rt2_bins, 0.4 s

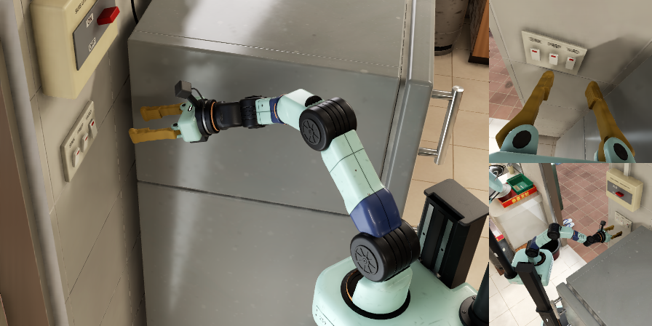R 232 -495 1349, 67 -67 -30, -71 -71 0, 56. Camera 750 572 2246, -44 -62 -64, -83 55 4

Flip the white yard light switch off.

0 118 138 132 129 128 128 1
